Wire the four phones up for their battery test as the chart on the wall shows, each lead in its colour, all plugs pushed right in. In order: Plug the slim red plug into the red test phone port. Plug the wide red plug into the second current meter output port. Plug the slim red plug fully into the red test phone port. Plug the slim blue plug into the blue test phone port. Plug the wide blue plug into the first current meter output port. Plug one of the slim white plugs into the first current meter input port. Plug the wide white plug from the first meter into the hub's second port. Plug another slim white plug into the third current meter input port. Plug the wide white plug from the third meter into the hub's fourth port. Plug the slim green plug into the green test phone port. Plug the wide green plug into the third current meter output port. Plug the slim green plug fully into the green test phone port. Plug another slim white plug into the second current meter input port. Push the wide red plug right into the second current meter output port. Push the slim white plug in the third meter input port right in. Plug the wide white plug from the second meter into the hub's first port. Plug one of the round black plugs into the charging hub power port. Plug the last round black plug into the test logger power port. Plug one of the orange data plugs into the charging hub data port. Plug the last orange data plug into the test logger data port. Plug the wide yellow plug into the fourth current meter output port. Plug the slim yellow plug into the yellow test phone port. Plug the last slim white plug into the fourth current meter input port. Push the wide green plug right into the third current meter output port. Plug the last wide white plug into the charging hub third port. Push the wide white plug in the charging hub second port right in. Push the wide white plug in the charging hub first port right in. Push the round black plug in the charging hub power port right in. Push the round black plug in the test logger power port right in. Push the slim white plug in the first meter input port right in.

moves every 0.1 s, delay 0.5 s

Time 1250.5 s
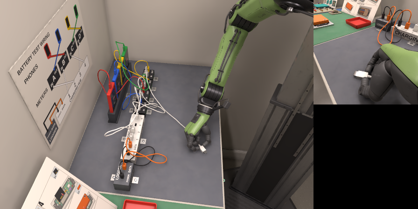C547 R540709391524585453411500455004t518532606i519559607m507544574r490540565e575614465

R498495500500498501500m500500497
R496487500501493503500t500510495i502490494m500500497r500501497
R493479499503488506500t500509496i502490495m500500497
R489477497505484509500t500508496i502491495m500500497r500501498
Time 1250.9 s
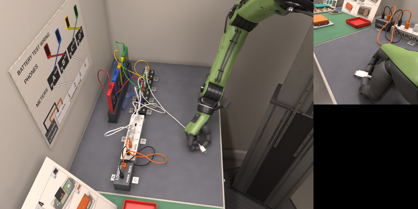C547 R540709391524585453411500455004t518533606i518559608m507544570r490540561e575614465

R487479494507482512500m500501498r500501499
R486483491508482514500r500501499
R485488490509483515500
R483491490510485516500
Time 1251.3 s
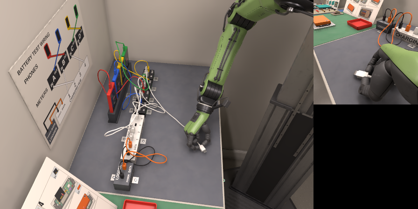C547 R539707391524585454413498451004t518533606i518560608m507544566r490541558e573612466

R481493490511486517500
R479494490511487517500
R480496490510489515500
R485498493508493511500
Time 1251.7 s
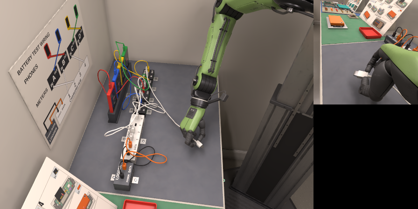C547 R534698390519593468429491430004t518533606i519560608m507545563r490542556e561605470

R491499496504496507500
R497499498502498503500
hold
hold
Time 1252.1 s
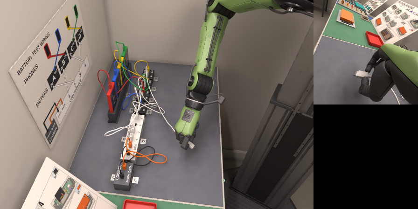C547 R525695386501599486448488415004t518533606i519560608m507545563r490542556e554604468

hold
B497500495
R500500500 B490500482
B481501464
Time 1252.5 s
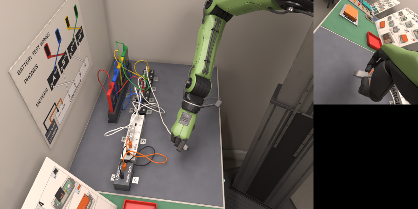C547 R520695385490599494456490411004t518533606i519560608m507545563r490542556e552606466

R501500503 B473501448
R502500504 B468502440
B467502439
B471501447
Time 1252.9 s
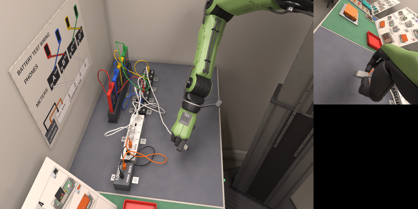C547 R520695386490599494455490411004t518533606i519560608m507545563r490542556e553606467

B479501463
B490500480
R498500497
hold
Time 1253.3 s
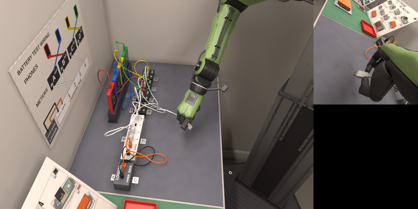C547 R528695412489599495442490419004t518533606i519560608m507545563r490542556e570606484

hold
hold
hold
hold
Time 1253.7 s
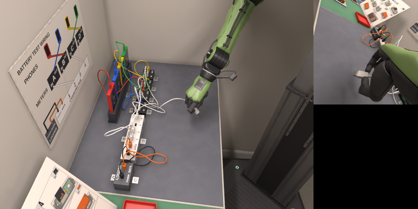C547 R535695427488599496435489425004t518533606i519560608m507545563r490542556e587606497

hold
Rt501507497r500501500
B500500498
B500500494
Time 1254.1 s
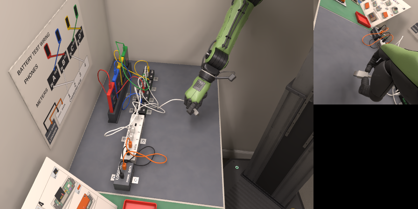C547 R534695426489599496435490425004t518533606i519560608m507545563r490542556e587606497

B500500489
B500500487
B500500487
B500500489
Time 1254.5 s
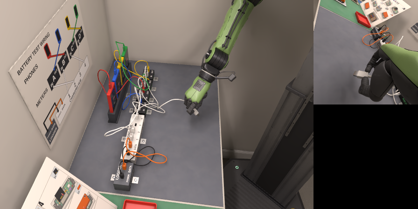C547 R534695426489599496435490425004t518533606i519559608m507545563r490543556e587606497

B500500493
hold
hold
hold
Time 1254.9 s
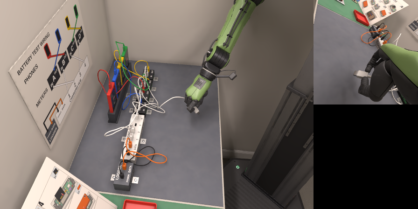C547 R535695429489599497433490427004t518533606i519559608m507545563r490543556e589606498

hold
hold
hold
hold
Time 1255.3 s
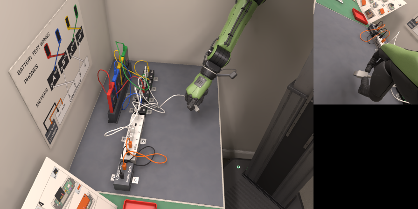C547 R536695431489599497431490428004t518533606i519559608m507545563r490543556e591606499

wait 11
R493496491501497504500
R483492482503493510500
R472489473505488516500
R464487468506486520500
R460489469507485523500t501508496i502490494
R461493473508485523500t501510495i502488493
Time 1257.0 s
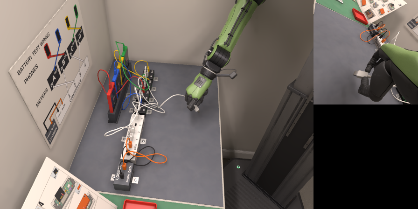C547 R535695431488599497432490428004t518533606i519559608m507545563r490543556e591606499

R462497477509486523500t501512494i502487492
R462500479509487524500t501514493i502485491
R463502482510488524500t501516492i503484490
R463503484511489524500t502518490i504483488
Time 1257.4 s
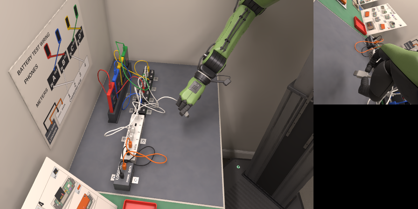C547 R521689419464593500449481416004t518533606i519559608m507545563r490543556e590614493

R463503488513490523500t501516491i501484489
R465504491513491522500t501513493i501486491m500500499r500500499
R473504494511494518500t501515492i503485490
R482503497508496512500t501514493i501486491
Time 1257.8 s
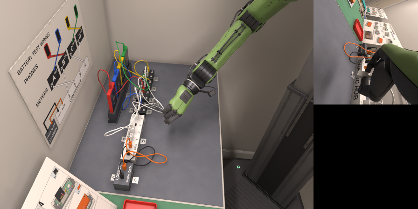C547 R504688410434575501475479405004t519533606i519559608m507545563r490543556e588625482

R491501499t501512494i501487492
Rt500508496i502492495
R500500500500500500500
Ri496491494
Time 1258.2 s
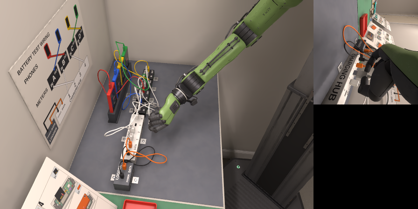C547 R488688405413549502493492401004t519533606i521559608m507545563r490543556e583632470

Rt501507497
B500500496
Ri502491495 B500500487
B500500479
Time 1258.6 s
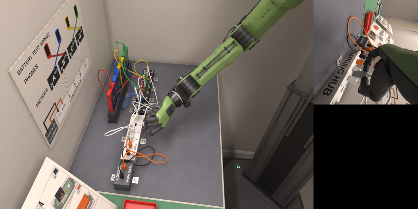C547 R484688405410543502496497400004t519533606i522559608m507545562r490543555e581634466

B500500481
hold
hold
hold
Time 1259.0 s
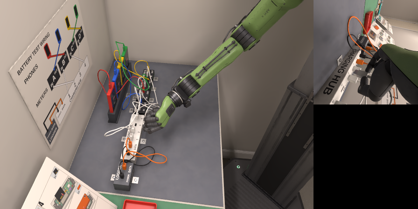C547 R484689406410542503495497400004t520533607i518559608m507545562r490543555e581634466

hold
hold
hold
hold
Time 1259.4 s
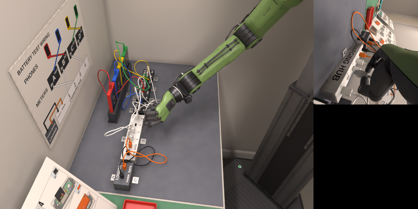C547 R485688413410543506491497400004t520533607i519559608m507545562r490543555e584634469

hold
R495502500501501501500
R489503501
R487504501501501501500
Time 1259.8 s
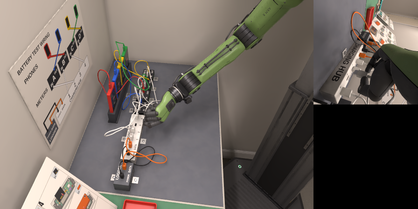C547 R484689412410543506491497400004t520533607i519559608m507545562r490543555e584634468

R489504501502501501500
R490504501502501501500
R491504501502501501500
R493503500501501501500
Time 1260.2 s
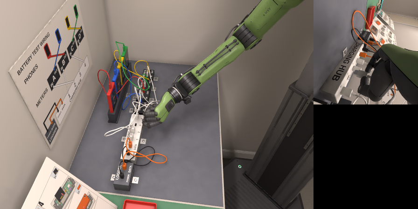C547 R483689412409542507491497400004t520533607i519559608m507545562r490543555e583634468

R495502500
hold
R499500500
Rt499508496
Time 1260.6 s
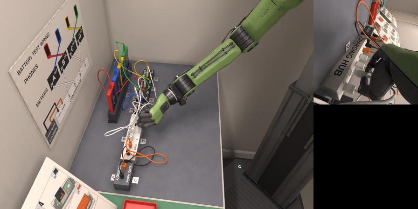C547 R478691413409540510489500401004t520533607i519559608m507545562r490543555e580635465

hold
hold
R500501500500500501500
R500502500
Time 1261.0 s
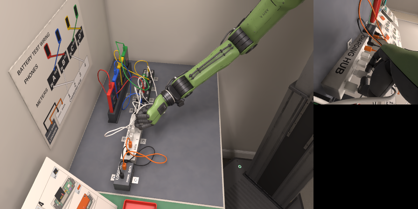C547 R476692413409539511488500401004t520533607i519559608m507545562r490543555e579636463

hold
R500501500
R500502500
hold
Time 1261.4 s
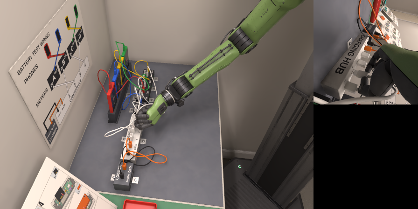C547 R476692413409539511488500401004t519533607i519559608m507545562r490543555e578636463

R500501499
hold
R500501500
R501501501
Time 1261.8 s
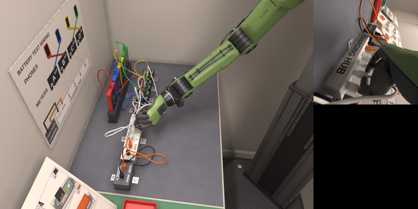C547 R476692413408539511488500401004t519533607i519559608m507545562r490543555e578636462

R501501500
R500501500
R500501500
hold
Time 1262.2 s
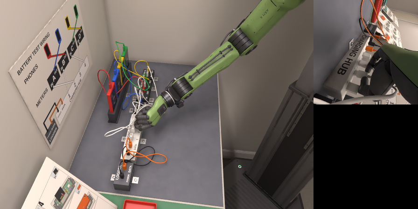C547 R476693413408539511488500401004t519533607i519559608m507545562r490543555e578636462

R500502501t500510495i502490494m500500501
R500503501t500512494i502488493
Rt500513493i502486492
Rt501515492i502485491
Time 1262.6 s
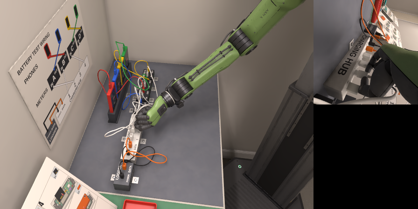C547 R476693413408539511488500401004t519533607i519559608m507545562r490543555e578636461

Rt502517491i502483490
R500503502t502517491i499482488
hold
Ri502482488
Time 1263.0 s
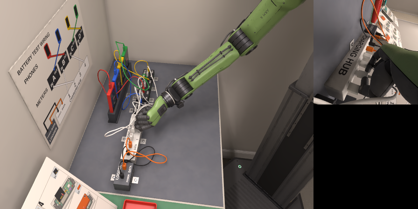C547 R476693413408539511488500401004t518533606i519559608m507545563r490543555e578636461

hold
Rt504519489i503481486
Ri503480486
R499502501
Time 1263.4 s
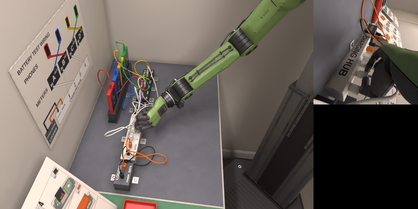C547 R476694413408539511488500401004t517533606i520560608m507545563r490543555e578636461

R499502501
R499503501
R499503502
R499504502500500500500
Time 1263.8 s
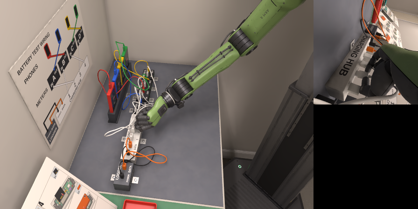C547 R476694413408539511488500401004t517533606i519560608m507545563r490543555e578636461

hold
R499505502
hold
hold
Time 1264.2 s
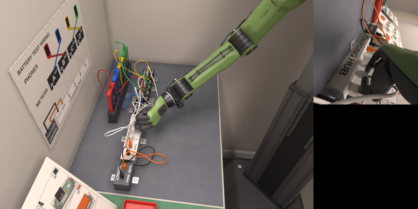C547 R476694413408538511488500401004t518533606i519560608m507545563r490543555e578636461

hold
R499505503
R499506503
R498506503
R498507503
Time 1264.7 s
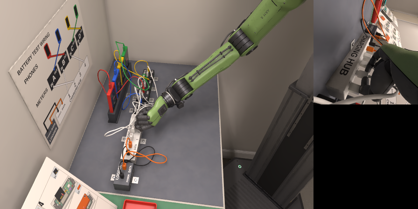C547 R476694413408538510488499401004t518533606i519560608m507545563r490543555e578636461

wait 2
R498507503
R498507503501500500500
R497507503
hold
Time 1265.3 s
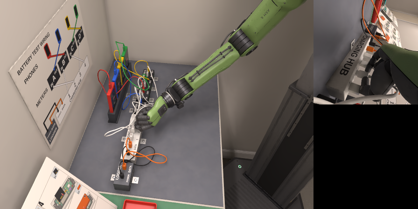C547 R476694413408538510488499401004t518533606i519560608m507545563r490543555e578636461

R497507503
R497507504
hold
R497507504
